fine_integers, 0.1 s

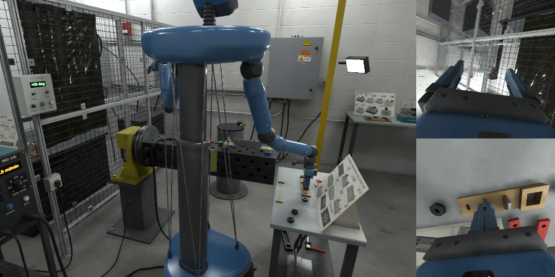R 372 -500 42, 0 -1 -100, 97 25 0, 5. L 346 676 670, 46 78 -42, -86 50 0, 94. Base. Camera -1107 -709 791, 81 50 -31, 53 -85 1
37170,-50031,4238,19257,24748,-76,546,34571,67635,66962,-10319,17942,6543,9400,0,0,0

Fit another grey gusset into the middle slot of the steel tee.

37455,-50188,6612,19249,24733,-75,0,34569,67634,66965,-10319,17942,6542,9400,0,5,3
